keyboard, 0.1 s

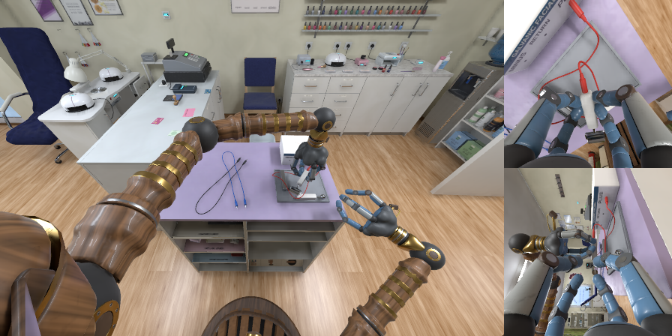R 371 598 402, -65 -2 76, -54 71 -45, 35, tips 0 -27 178, 27 0 179, 0 27 179, -27 0 179. L 244 612 543, 0 100 -1, 100 0 1, 23, tips 0 22 176, 17 -11 174, 3 -21 176, -20 8 175. Base. Camera 702, 0 72 69, 100 0 0

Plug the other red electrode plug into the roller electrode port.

L> a2 f2 w3 q8 x15
